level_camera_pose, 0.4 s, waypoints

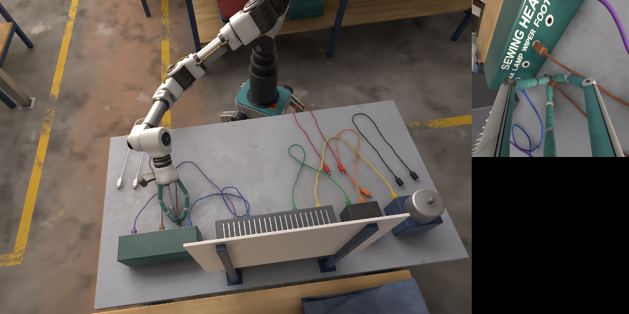R -261 1024 327, 14 71 -69, -15 71 69, 10, tips 0 -9 198, 11 5 199, -11 4 199. Base. Camera 1039, -5 87 49, 100 6 0
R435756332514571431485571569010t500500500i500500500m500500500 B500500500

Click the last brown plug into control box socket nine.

R435743332514571431485571569004t500513495i478489491m521490491
